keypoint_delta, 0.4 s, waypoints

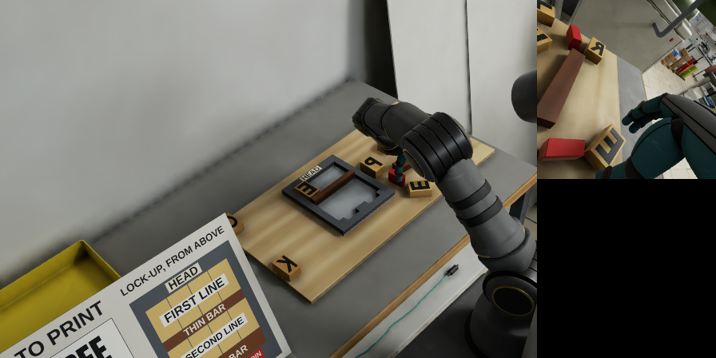R 233 1016 1105, -1 100 0, 99 1 14, 59, tips 13 4 105, 18 75 105, 3 75 106. Base. Camera 1082, -6 67 74, 100 9 0

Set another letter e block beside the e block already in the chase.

R509502499499502509510499493t500500500m500500500
